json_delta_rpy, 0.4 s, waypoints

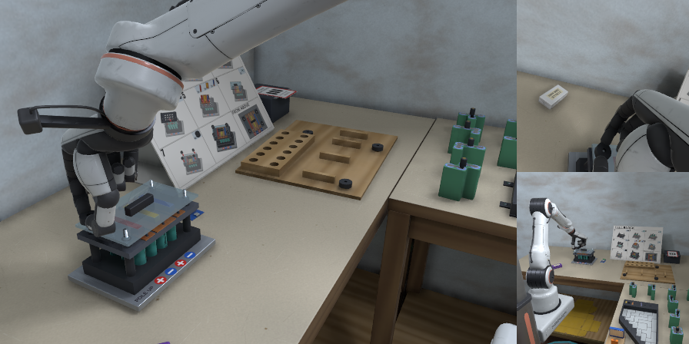R 706 142 98, 8 10 -99, 93 -38 4, 8, tips 24 44 154, 25 85 156, 9 62 95, -14 57 85, -30 58 76. Base. Camera 173 497 469, 51 -74 -44, -83 -56 0

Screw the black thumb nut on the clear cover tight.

{"arm": {"position": {"x": 0.0, "y": 0.1, "z": 0.0}, "rotation": {"roll": 0.2, "pitch": 0.1, "yaw": -16.2}, "grip": 0.00, "thumb": {"thumb_x": 2.6, "thumb_y": 16.6, "thumb_z": -7.0}, "index": {"index_x": 3.1, "index_y": -17.0, "index_z": -8.3}, "middle": {"middle_x": 0.0, "middle_y": 1.7, "middle_z": -5.1}, "ring": {"ring_x": -0.8, "ring_y": 1.9, "ring_z": -4.9}, "little": {"little_x": -0.3, "little_y": 1.3, "little_z": -4.0}}, "base": {"forward": -0.1, "left": -0.1, "turn_left": 0.0}}
